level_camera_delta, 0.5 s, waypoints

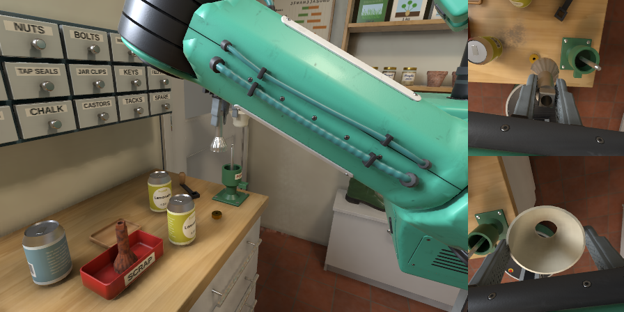R 31 150 945, -1 100 0, 46 1 89, 89. L -38 129 667, -14 99 9, 55 0 83, 22. Camera 412, 1 33 95, 100 -3 0

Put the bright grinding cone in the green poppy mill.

R500499500500500500490 L540481519500500500478
